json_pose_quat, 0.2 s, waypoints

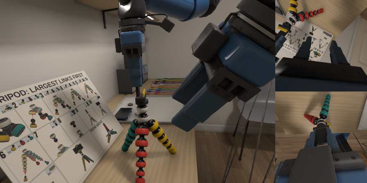R 574 147 1076, -1 0 -100, -17 -99 0, 31. L 513 353 1071, 49 -41 -77, 26 91 -32, 50. Base. Camera 589 593 1167, -3 -96 -26, -100 5 -8
{"right": {"position": [0.574, 0.147, 1.076], "rotation": [0.001, 0.996, -0.085, -0.005], "gripper": 0.031}, "left": {"position": [0.513, 0.353, 1.071], "rotation": [0.279, 0.079, 0.937, -0.193], "gripper": 0.050}, "base": [0.000, 0.000, 0.000]}

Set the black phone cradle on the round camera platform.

{"right": {"position": [0.572, 0.144, 1.074], "rotation": [-0.001, 0.942, -0.336, -0.005], "gripper": 0.001}, "left": {"position": [0.514, 0.354, 1.070], "rotation": [0.278, 0.078, 0.938, -0.192]}}
